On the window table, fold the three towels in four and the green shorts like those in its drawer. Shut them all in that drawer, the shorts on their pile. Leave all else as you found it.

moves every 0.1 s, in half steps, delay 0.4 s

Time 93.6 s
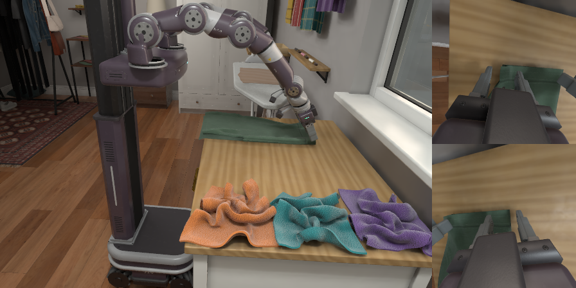C525 R603620525546588513504512401052e523522515 L605620567545588483485488402052e531518589

R497504499
L496500500
hold
hold
hold
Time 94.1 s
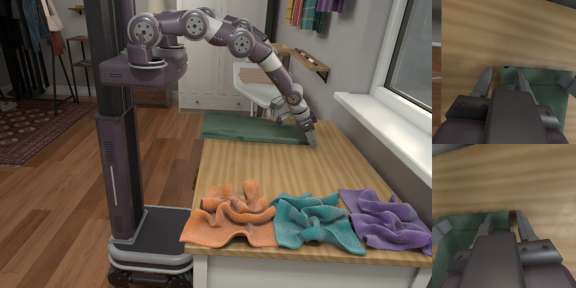C525 R603626525547588513504512401052e523530515 L606626567545588482486488402052e531526589

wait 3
L496500502
hold
hold
R497502499 L496502502
R497504499 L496504502
hold
hold
R498502501
R498504501
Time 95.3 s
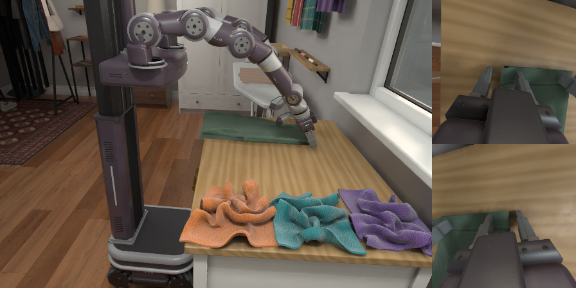C525 R603627525547588513504512401052e523531515 L605626567545588482485488402051e531526589

hold
hold
R498504505501500502491 L497504497500500500492
R498504510501500502483 L494504492500500500483
R498502512 L495504489
